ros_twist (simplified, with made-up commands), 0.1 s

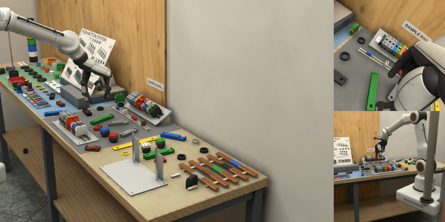R 682 -103 904, 0 6 -100, 92 -38 -2, 41, tips 21 23 177, 21 109 178, 9 61 105, -14 59 92, -31 57 83. Base. Camera -709 -1437 1532, 77 53 -34, 57 -82 0

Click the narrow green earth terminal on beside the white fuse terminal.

twist: {linear: {x: 0.222, y: 0.083, z: 0.000}, angular: {x: 0.09, y: -0.07, z: 0.01}}
gripper: {position: 0.041}
thumb: {thumb_x: 0.000, thumb_y: 0.000, thumb_z: 0.000}
index: {index_x: 0.000, index_y: 0.000, index_z: 0.000}
middle: {middle_x: 0.000, middle_y: 0.000, middle_z: 0.000}
ring: {ring_x: -0.006, ring_y: -0.008, ring_z: 0.014}
little: {little_x: 0.000, little_y: 0.000, little_z: 0.000}
cmd_vel: {linear: {x: 0.000, y: 0.000}, angular: {z: 0.00}}
